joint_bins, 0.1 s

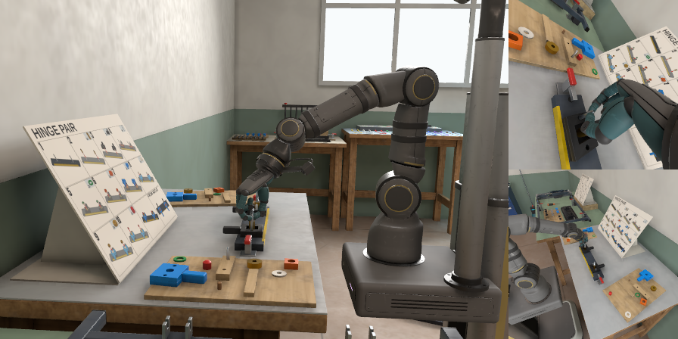R joints 10 -11 27 127 41 29 -53, 410 174 50, 6 3 -100, 76 65 6, 0, tips 15 29 90, 16 44 91, 6 37 55. Torso joints 402. Base. Camera 336 1143 327, 7 -98 -17, -100 -7 2

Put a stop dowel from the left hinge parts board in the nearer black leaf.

128 129 128 129 129 127 127 0 128 128 128 128 128 128 128 128 128 128 128 128 128
